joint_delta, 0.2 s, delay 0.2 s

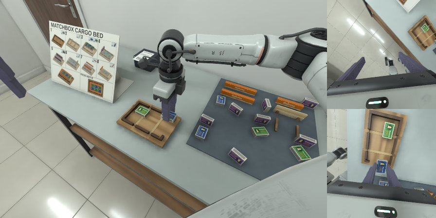R joints 86 41 -89 98 -93 89 18, 472 -185 93, -1 0 -100, 65 -76 -1, 36. L joints 123 40 -106 84 -66 98 -137, 492 239 307, 0 0 -100, 0 -100 0, 128. Torso joints 377. Base. Head -22 48. Camera 143 -29 524, 62 -25 -74, -37 -93 0

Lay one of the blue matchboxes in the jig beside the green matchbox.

R482374497322483477477498 L500500500500501500500500 B500500500 E499500
